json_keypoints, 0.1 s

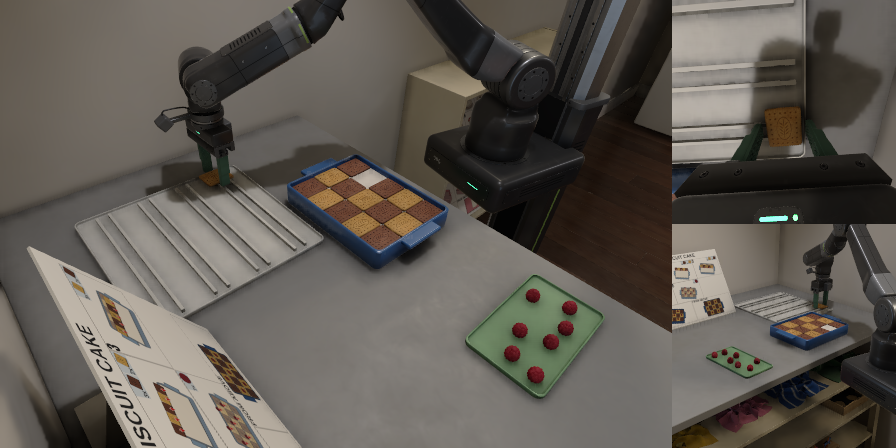R 694 -202 876, 0 0 -100, 23 -97 0, 60. Base. Camera 885 628 1419, -40 -66 -64, -87 49 4
{"arm": {"points": [694.8, -202.4, 996.0, 685.1, -163.3, 876.1, 703.9, -241.2, 876.0]}, "base": [0.0, 0.0, 0.000]}

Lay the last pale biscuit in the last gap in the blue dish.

{"arm": {"points": [694.6, -202.3, 995.6, 686.9, -170.5, 875.7, 702.2, -233.9, 875.6]}, "base": [0.1, 0.0, 0.000]}
